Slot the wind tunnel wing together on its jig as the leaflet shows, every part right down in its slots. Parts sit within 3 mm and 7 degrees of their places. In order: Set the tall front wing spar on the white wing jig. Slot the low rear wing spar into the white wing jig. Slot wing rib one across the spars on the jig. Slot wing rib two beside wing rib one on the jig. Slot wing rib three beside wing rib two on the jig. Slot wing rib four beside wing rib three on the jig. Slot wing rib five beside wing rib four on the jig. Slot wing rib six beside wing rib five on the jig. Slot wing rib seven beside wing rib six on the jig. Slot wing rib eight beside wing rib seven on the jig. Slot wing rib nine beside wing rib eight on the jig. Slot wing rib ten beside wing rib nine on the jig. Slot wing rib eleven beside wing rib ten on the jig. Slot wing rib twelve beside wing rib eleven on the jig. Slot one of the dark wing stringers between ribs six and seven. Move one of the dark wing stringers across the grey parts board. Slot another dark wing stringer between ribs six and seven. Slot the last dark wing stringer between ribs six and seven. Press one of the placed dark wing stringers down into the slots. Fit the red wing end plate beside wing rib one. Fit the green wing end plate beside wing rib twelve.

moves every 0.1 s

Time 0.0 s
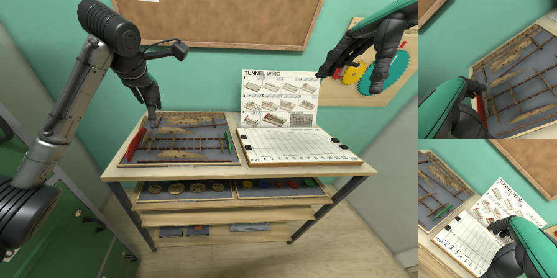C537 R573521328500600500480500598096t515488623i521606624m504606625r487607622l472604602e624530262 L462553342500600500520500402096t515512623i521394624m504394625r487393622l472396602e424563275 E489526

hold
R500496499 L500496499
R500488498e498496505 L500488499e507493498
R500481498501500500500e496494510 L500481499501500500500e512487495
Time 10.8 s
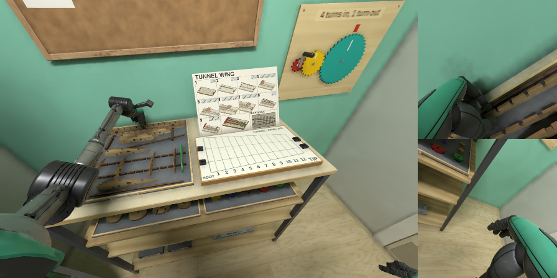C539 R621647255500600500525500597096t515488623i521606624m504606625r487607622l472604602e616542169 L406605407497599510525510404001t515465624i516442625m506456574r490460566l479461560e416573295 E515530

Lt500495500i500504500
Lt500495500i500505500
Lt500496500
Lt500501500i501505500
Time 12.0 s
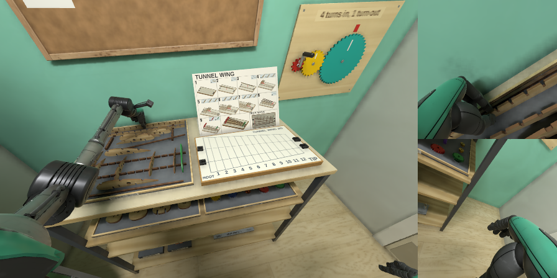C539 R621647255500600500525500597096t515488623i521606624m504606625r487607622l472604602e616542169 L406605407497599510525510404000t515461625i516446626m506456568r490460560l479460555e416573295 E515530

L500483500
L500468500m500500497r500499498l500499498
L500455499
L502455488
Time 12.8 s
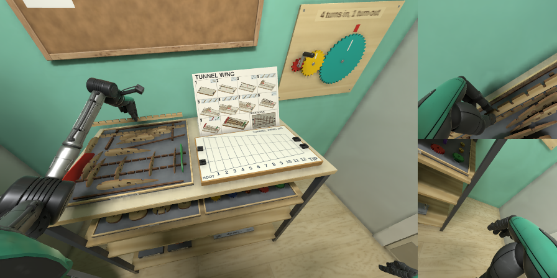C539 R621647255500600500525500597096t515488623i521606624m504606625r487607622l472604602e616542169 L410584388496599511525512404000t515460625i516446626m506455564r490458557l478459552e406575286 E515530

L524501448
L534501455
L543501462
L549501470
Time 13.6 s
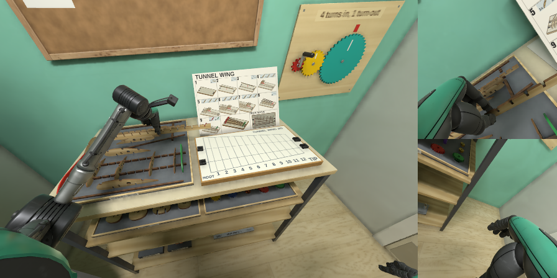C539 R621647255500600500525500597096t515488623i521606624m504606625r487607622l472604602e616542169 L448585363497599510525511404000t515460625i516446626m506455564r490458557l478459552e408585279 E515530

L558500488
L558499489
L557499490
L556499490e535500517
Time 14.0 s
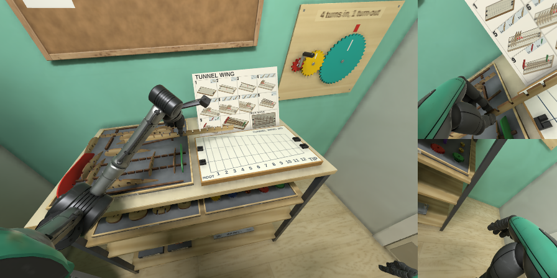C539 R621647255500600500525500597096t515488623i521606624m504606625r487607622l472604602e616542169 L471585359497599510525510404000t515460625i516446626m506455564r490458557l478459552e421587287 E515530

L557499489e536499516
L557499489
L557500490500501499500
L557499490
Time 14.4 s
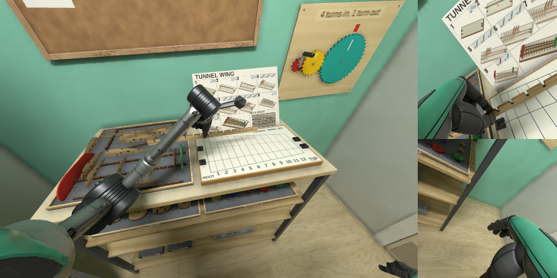C539 R621647255500600500525500597096t515488623i521606624m504606625r487607622l472604602e616542169 L495585355497599510524510404000t515460625i516446626m506455564r490458557l478459552e438586293 E515530

L557499489
L557499489e539487509
L557499489e532478513
L556499489e529471515
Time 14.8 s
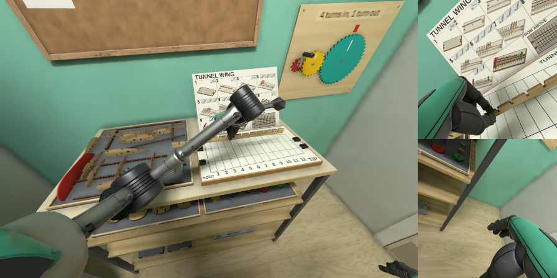C539 R621647255500600500525500597096t515488623i521606624m504606625r487607622l472604602e616542169 L519585351497599510524510404000t515460625i516446626m506455564r490458557l478459552e454581298 E515530

L555500489e534473510
L552503490e537482502
L548509491e537491494
L536516493e527499492
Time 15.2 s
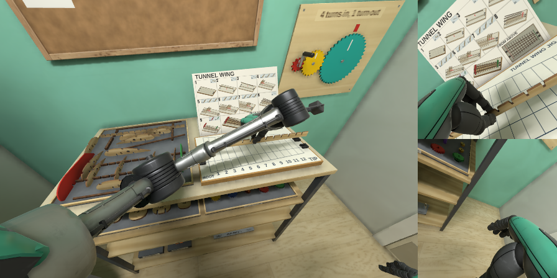C539 R621647255500600500525500597096t515488623i521606624m504606625r487607622l472604602e616542169 L540587348497600509524510404000t515460625i516446626m506455564r490458557l478459552e469573299 E515530

L519520497e512504493
L505518499
L500509500
hold
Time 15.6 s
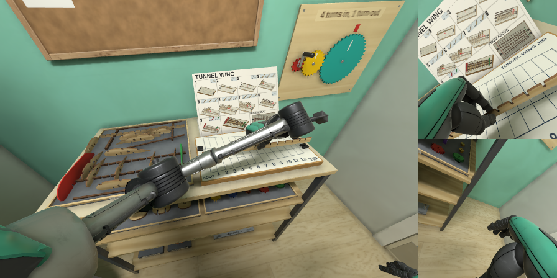C539 R621647255500600500525500597096t515488623i521606624m504606625r487607622l472604602e616542169 L543593347498600510524510404000t515460625i516446626m506455564r490458557l478459552e472574297 E515530

hold
hold
L499500500
L498502500501500500500
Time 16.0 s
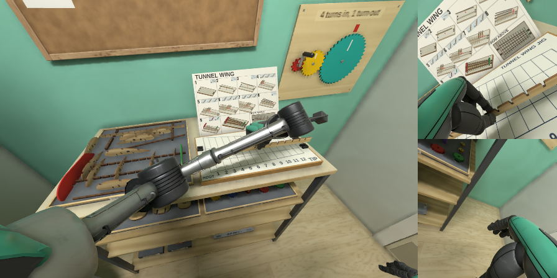C539 R621647255500600500525500597096t515488623i521606624m504606625r487607622l472604602e616542169 L542593347498599510524510404000t515460625i516446626m506455564r490458557l478459552e472575297 E515530

L498504501501499500500
L499505501
L499505501
L499504500
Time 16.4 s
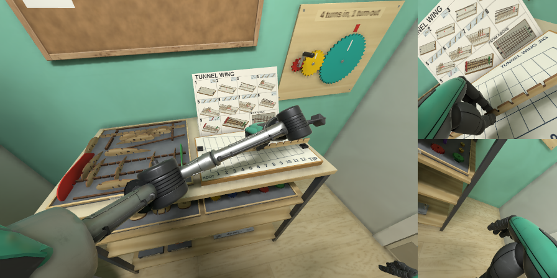C539 R621647255500600500525500597096t515488623i521606624m504606625r487607622l472604602e616542169 L542595348498599511525511404000t515460625i516446626m506455564r490458557l478459552e471576297 E515530

L499504500
L499504500
L499505501
L499504501501499500500
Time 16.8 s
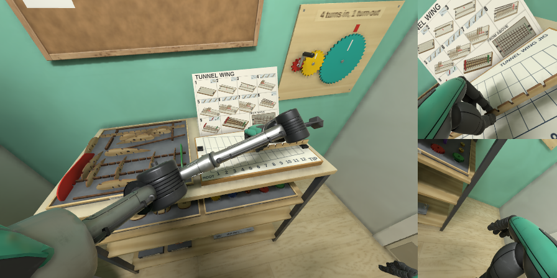C539 R621647255500600500525500597096t515488623i521606624m504606625r487607622l472604602e616542169 L542597348498599511525511404000t515460625i516446626m506455564r490458557l478459552e471576297 E515530

L499504500
L499504500
L499505500
L500505500
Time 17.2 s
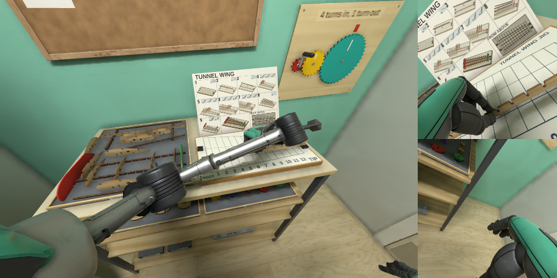C539 R621647255500600500525500597096t515488623i521606624m504606625r487607622l472604602e616542169 L541599348497599511526512404000t515460625i516446626m506455564r490458557l478459552e470577296 E515530

L500505500
L500505500
L499505500
L500505500
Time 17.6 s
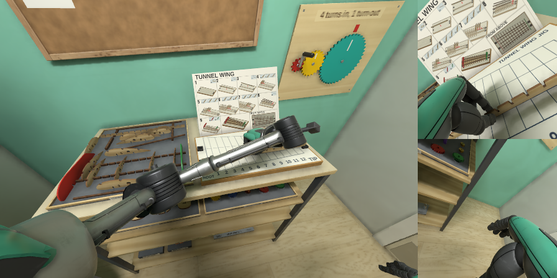C539 R621647255500600500525500597096t515488623i521606624m504606625r487607622l472604602e616542169 L541601348497599511526512404000t515460625i516446626m506455564r490458557l478459552e470578296 E515530

L500504500
hold
L500501500
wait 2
Lt501496499i501504499
Lt500501500i500501500
Li500499500
Lt500502500i500499500
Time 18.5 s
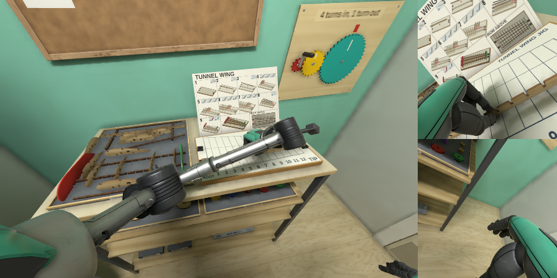C539 R621647255500600500525500597096t515488623i521606624m504606625r487607622l472604602e616542169 L541602348498599511526512404000t515462625i516445626m506455564r490458557l478459552e470579296 E515530

Lt500502500i500498500
L500500500t500503500i499497500
Lt500505500i499494500m500500502r500501502l500501502
Li499495500m500501506r500501504l501502503
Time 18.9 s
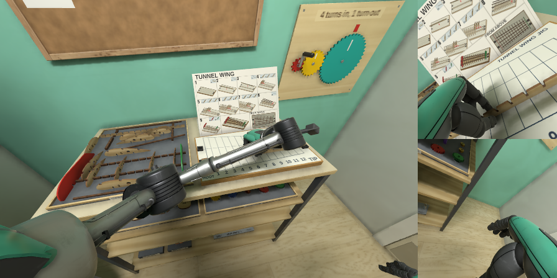C539 R621647255500600500525500597096t515488623i521606624m504606625r487607622l472604602e616542169 L541602348497599511526512404001t514465625i516442626m506455564r490458558l478459553e470579296 E515530

Lm500501506l500502505
Lt501501500i500499500m500499504
Li500500499m500500502r500500502l500500503
Lm500500502r500500502
Lm500500502l501500502
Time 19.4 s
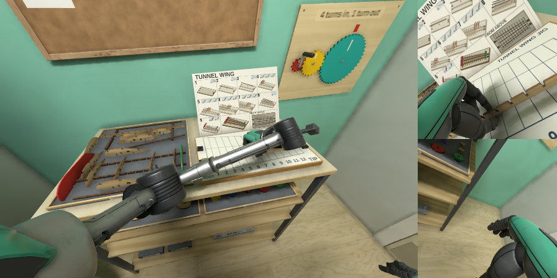C539 R621647255500600500525500597096t515488623i521606624m504606625r487607622l472604602e616542169 L541602348497599511526512404005t515467625i516440625m506456572r490459563l478461558e470579296 E515530

Lm500500502r500500502
Lm500500502r500500502
hold
L500495500m500501501
L499487500r500501501
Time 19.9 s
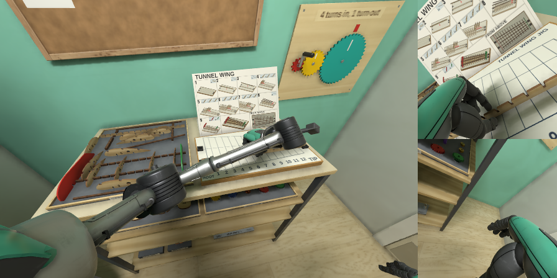C539 R621647255500600500525500597096t515488623i521606624m504606625r487607622l472604602e616542169 L542601348497599511526512404005t515467625i516439625m506456574r490459565l479461559e470579296 E515530

L500477500
L500471500
L500471499
L499476499
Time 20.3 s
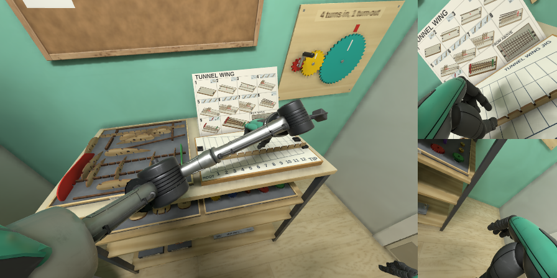C539 R621647255500600500525500597096t515488623i521606624m504606625r487607622l472604602e616542169 L541591348498599511526512404005t515467625i516439625m506457574r490460566l479461559e472575297 E515530

L500484500
Le500493503
hold
hold
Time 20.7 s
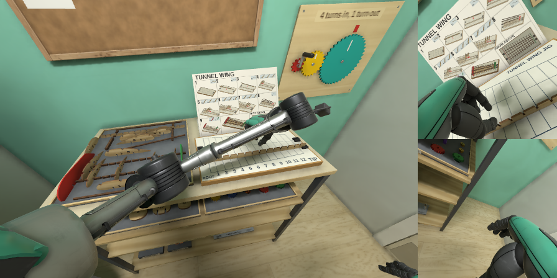C539 R621648255500600500525500597096t515488623i521606624m504606625r487607622l472604602e616543169 L542587348497599511526512404005t515467625i516439625m506457574r490460566l479461559e472572299 E515530

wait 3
Lt500504501i500494502m500500504
Lt499518502i499479503m499496521
Lt499533501i505465501m498473543
Lt500539498i504466498m497446545
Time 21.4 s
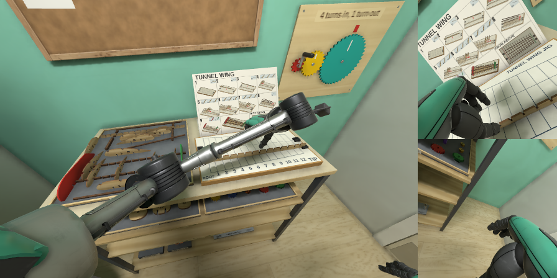C539 R621648255500600500525500597096t515488623i521606624m504606625r487607622l472604602e616543169 L542587348498599511526512404032t514483627i515419628m505453596r490460566l479461559e472572299 E515530

Lt501529496i508475496m500447529
Lm502461509
Lm503482500
hold
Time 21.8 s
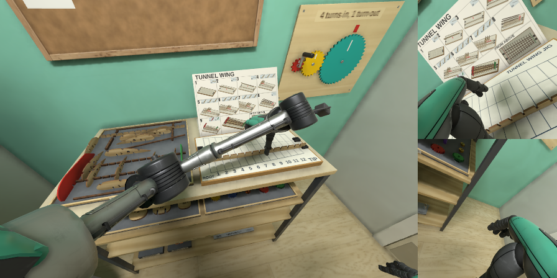C539 R621648255500600500525500597096t515488623i521606624m504606625r487607622l472604602e616543169 L542587348498599511526512404096t515511623i523396625m506396626r490460566l479461559e472572299 E515530

Lt500501500
hold
hold
hold
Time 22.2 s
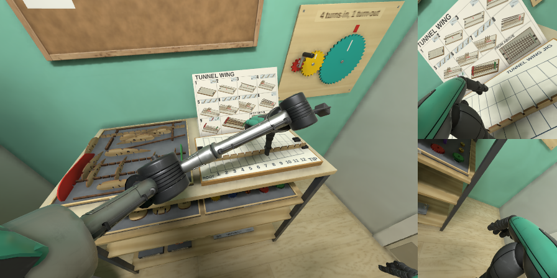C539 R621648255500600500525500597096t515488623i521606624m504606625r487607622l472604602e616543169 L542587348498599511526512404096t515512623i523396625m507394625r490460566l479461559e472572299 E515530

L489499504t500497501i500502500m500503500
L476499508t500492501i500508500m500509500
L463500513t500489501i500511500m500513500
L456501516499501500500t500489500m500513500
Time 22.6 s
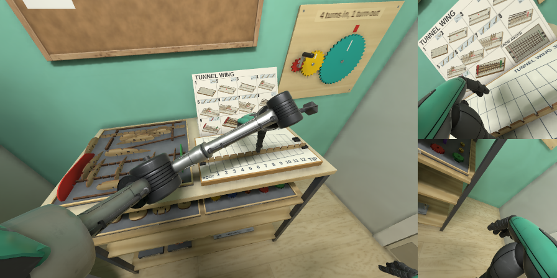C539 R621648255500600500525500597096t515488623i521606624m504606625r487607622l472604602e616543169 L533587351498599512526512404087t515505624i523405626m507402625r490460566l479461559e465574300 E515530

L451500518t500488500i501509499m500512500e453499510
L449500519t500488500i501512500m500512500e450496509
L448499519500500501500t500486500i500513500m500512500e453498504
L448500519t500488500i500513500m500512500e457502498
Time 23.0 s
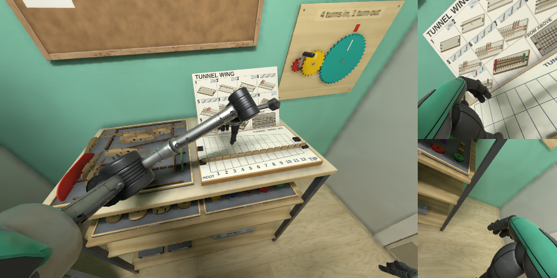C539 R621647255500600500525500597096t515488623i521606624m504606625r487607622l472604602e616542169 L512587358498599511525511404058t515490624i524418625m507417625r490460566l479461559e446574302 E515530

L448500519t500489500i500512500m500512500e458501495
L448500519t500490500i500512500m500512500e459500493
L448500519499501500500t500491500i500512500m500512500e460498491
L448500519t500491500i500510500m500511500e462497490
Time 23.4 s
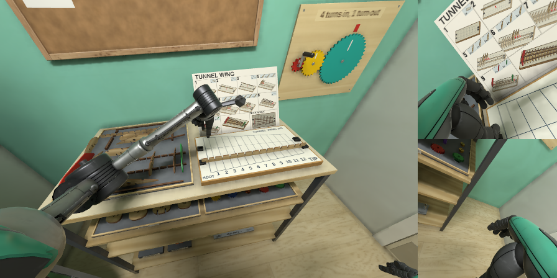C539 R621647255500600500525500597096t515488623i521606624m504606625r487607622l472604602e616542169 L491587366497599511524511404030t515478624i524433625m507432625r490460566l479461559e429574299 E515530

L449500518t500490500i500505500m500505500e463496489
L449500518t500497500i500501500m500501500
L448500518t500497499i499504499m500503499r500500499l500500499
L448499519t500499500i500502500m500502500r500500501l500500501
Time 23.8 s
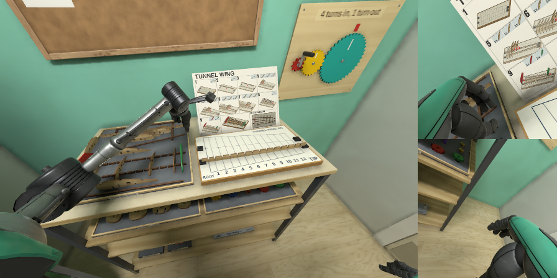C539 R621647255500600500525500597096t515488623i521606624m504606625r487607622l472604602e616542169 L469587373497599510524510403018t515471624i524438625m507437625r490460566l479461559e414572294 E515530

L448500519500501500500t500499500i500501500m500501500l500500501
L448500519t500495499i500501500m500501500r500500499l501499499
L448500518t500497500i500499500r501500500l501500500
L448500518t500497499i500502499r500500499l500500499
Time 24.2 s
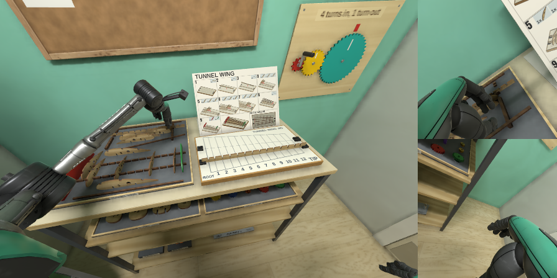C539 R621647255500600500525500597096t515488623i521606624m504606625r487607622l472604602e616542169 L448587380497599510523510403012t516467624i524440625m507439625r490460565l479461559e404569289 E515530

L448500519t499501500i500499500r500500501l500500501
L448500519t500499500i500501500m500501500
L449500518t500495499i499502500m499503499r500500498l500499498
L449500518500501500500r500500497l501500497
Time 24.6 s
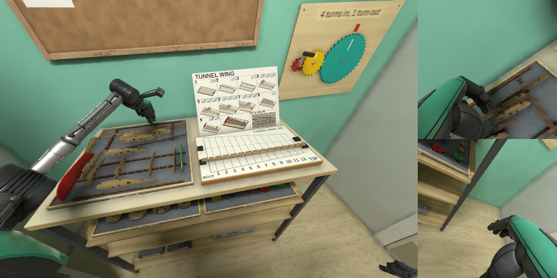C539 R621647255500600500525500597096t515488623i521606624m504606625r487607622l472604602e616542169 L427587388497599510523510403010t515466624i523441625m506441625r490460566l479461559e399566285 E515530

L448500519t500501501i500499501m500499501r500500501l501500500
L450501518r500500502l500500501
L456509516i501498500l500500502
L465517513m500499500
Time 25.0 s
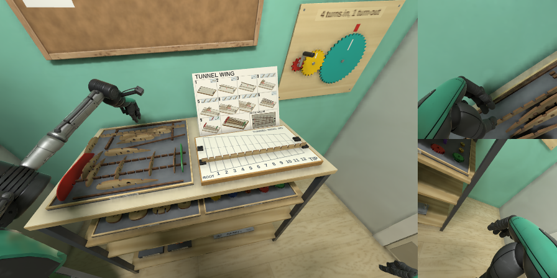C539 R621647255500600500525500597096t515488623i521606624m504606625r487607622l472604602e616542169 L406588395498600509522510403011t515466624i523440626m506440626r490460566l479461559e398564286 E515530

L480522507
L492521503i500499500
L499513500
hold
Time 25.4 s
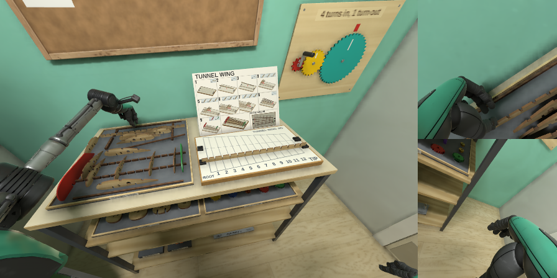C539 R621647255500600500525500597096t515488623i521606624m504606625r487607622l472604602e616542169 L400596397498600510522510403012t515467625i524440625m506440625r490460566l479461559e398565285 E515530

L501500500
hold
L501501500
L501507500500501501500
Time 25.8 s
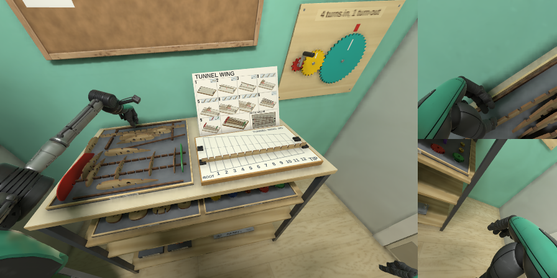C539 R621647255500600500525500597096t515488623i521606624m504606625r487607622l472604602e616542169 L401596397497599510522510403012t515467625i524439625m506440625r490460566l479461559e398565285 E515530

L501515499
L501520499
L500520500
L500516500
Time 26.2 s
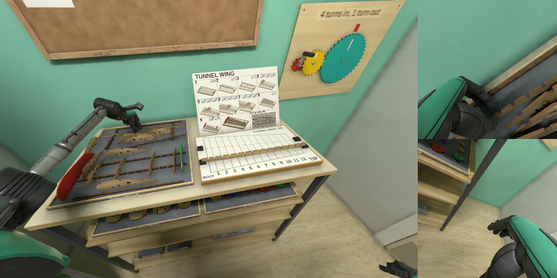C539 R621647255500600500525500597096t515488623i521606624m504606625r487607622l472604602e616542169 L401604397497599510521510403012t515467625i524439625m506440625r490460566l479461559e399568284 E515530

L500512500
L500506500
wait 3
Lt499501500
Lt500495500i500504500m500505500
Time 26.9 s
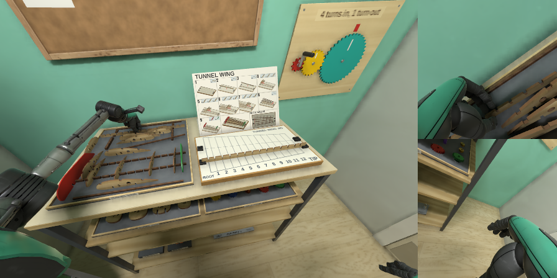C539 R621647255500600500525500597096t515488623i521606624m504606625r487607622l472604602e616542169 L401606397497599510521510403012t515466624i524439625m506440625r490460566l479461559e399569284 E515530

hold
Lt500495500i500504500m500505500
Lt500495500i500505500m500505500
Lm500505500
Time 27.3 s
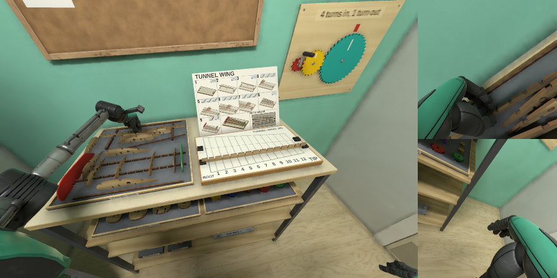C539 R621647255500600500525500597096t515488623i521606624m504606625r487607622l472604602e616542169 L401606397497599510521510403003t515462625i524444625m506445626r490460566l479461559e399569284 E515530

Lt500500499i500505500m500500499
Lt500495498i500501499m500502498
Lt500490497i499502499m500504498r500500498l500500499
Lt501486496i499503498m499506498r500500497l500500497
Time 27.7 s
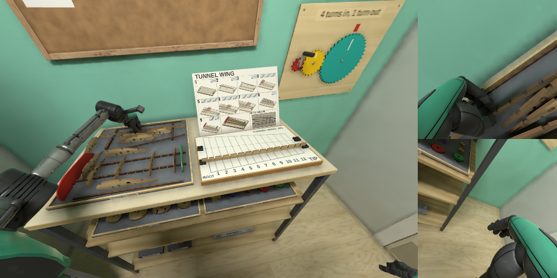C539 R621647255500600500525500597096t515488623i521606624m504606625r487607622l472604602e616542169 L401606397497599510521510403001t515461624i524446625m507445625r490460566l479461559e399569284 E515530

Li498505498m499507497l501500497
Lr500500497
Lr500500497l501499498
Ll500500498
Lr500500497l500500498
Lr500500497l500500498
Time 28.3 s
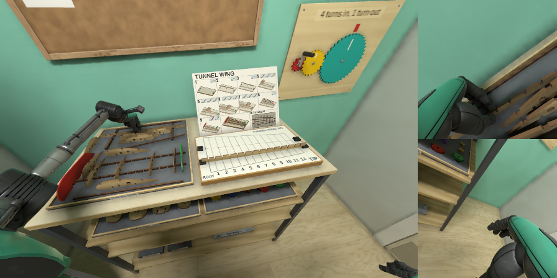C539 R621647255500600500525500597096t515488623i521606624m504606625r487607622l472604602e616542169 L401606397497599510521510403000t515460625i523446625m506446626r490460561l479460555e399569284 E515530

L500496500
L500487500r500499497l500499498
L500475500
L499465500
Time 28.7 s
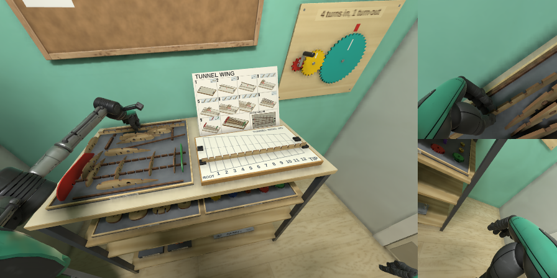C539 R621647255500600500525500597096t515488623i521606624m504606625r487607622l472604602e616542169 L401601397497599510521510403000t515460625i523446625m506446625r490459557l479459552e399567285 E515530

L499460500r499499499l500499499
L500459500
L501465500e499486505
L500473500r500498499e499488504
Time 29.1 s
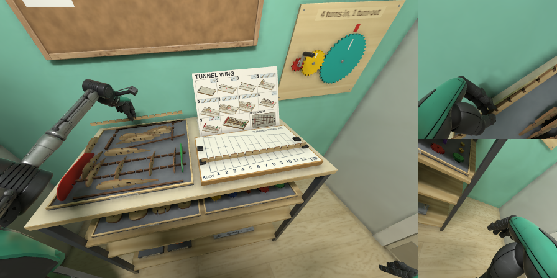C539 R621647255500600500525500597096t515488623i521606624m504606625r487607622l472604602e616542169 L401586397497599510521511403000t515460625i523445625m506446625r490459556l478459551e398562287 E515530

L500483499e500493503
hold
L500498500
hold
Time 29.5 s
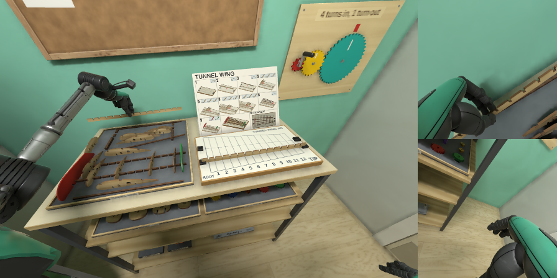C539 R621647255500600500525500597096t515488623i521606624m504606625r487607622l472604602e616542169 L401582397497599510521510403000t515460625i523445625m506446625r490457556l478458551e398560288 E515530

hold
L502498490
L504497477
L507497462
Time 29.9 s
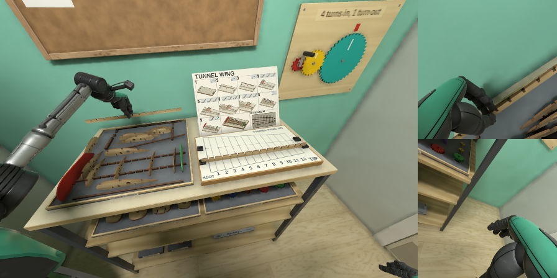C539 R621647255500600500525500597096t515488623i521606624m504606625r487607622l472604602e616542169 L402581391496599510521511403000t515460625i523445625m506446625r490457556l478458551e395560284 E515530

L510499452
L517499448500501499500
L525499449499502499500
L538500457
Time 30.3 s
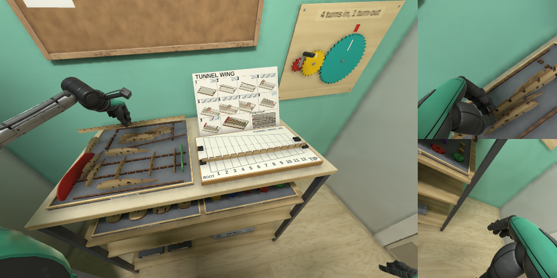C539 R621647255500600500525500597096t515488623i521606624m504606625r487607622l472604602e616542169 L411581371496599511519511403000t515460625i523445625m506446625r490457556l478458551e382550267 E515530

L548500467498502499500
L554501477498502499500
L556501485498502499500
L558500491499502499500
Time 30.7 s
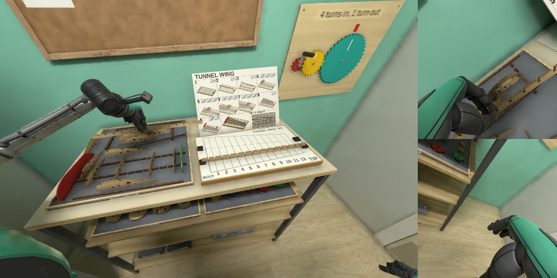C539 R621647255500600500525500597096t515488623i521606624m504606625r487607622l472604602e616542169 L430581363497600510518510402000t515460625i523445625m506446625r490457556l478458551e383554269 E515530

L559499495
L560499497499502500500
L560499499499503500500
L560499500e540516532
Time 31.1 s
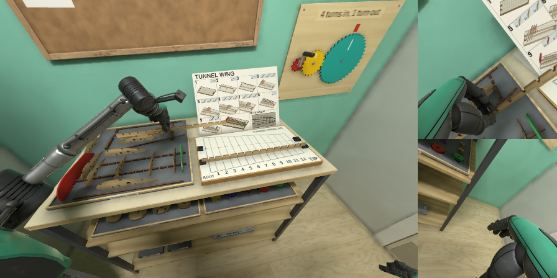C539 R621647255500600500525500597096t515488623i521606624m504606625r487607622l472604602e616542169 L457581362498600509515509401000t515460625i523445625m506446625r490457556l478458551e398568283 E515530

L559499499500502499500
L558499499500502499500
L558500500500502500500
L558499500500502500500
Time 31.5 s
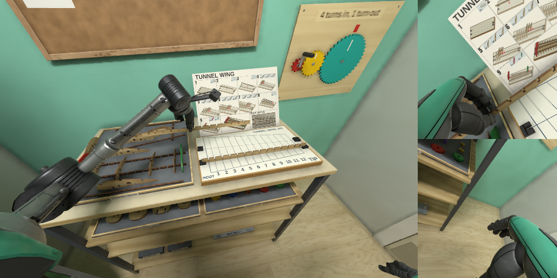C539 R621647255500600500525500597096t515488623i521606624m504606625r487607622l472604602e616542169 L481581362499600508512508401000t515460625i523445625m506446625r490457556l478458551e416572295 E515530

L558499499
L558500499500502499500t500488496m500505498
L558500500500502499500e546495514
L558499500500502499500e546492512
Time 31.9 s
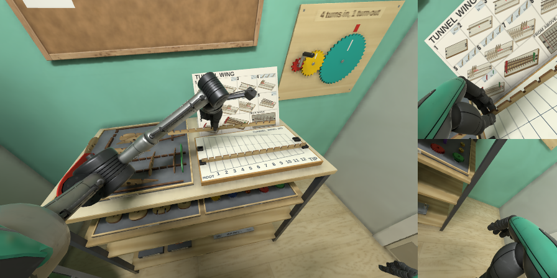C539 R621647255500600500525500597096t515488623i521606624m504606625r487607622l472604602e616542169 L505581362499600508510508401000t515460624i523445625m506446626r490457556l478458551e435572302 E515530

L558499499e548491508
L558501499500502500500e548491504
L554506499e544492500
L539521500500502499500
